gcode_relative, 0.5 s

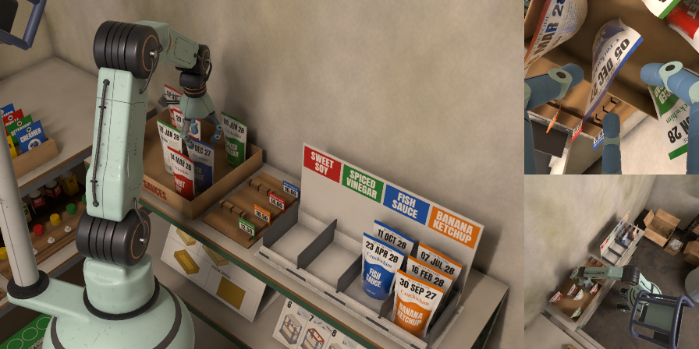R 455 26 188, 2 1 -100, 96 -26 2, 58, tips 0 -37 146, 32 19 146, -32 18 147. Base. Camera -719 -572 1146, 72 26 -64, 33 -94 -1

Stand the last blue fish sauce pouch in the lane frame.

G91 G1 X0.2 Y-1.0 Z-57.1 A0.1 B-0.2 C0.4 S41.3
M100 (thumb) 0.0 6.1 0.0
M100 (index) -5.6 -4.0 0.0
M100 (middle) 7.1 -4.1 0.0
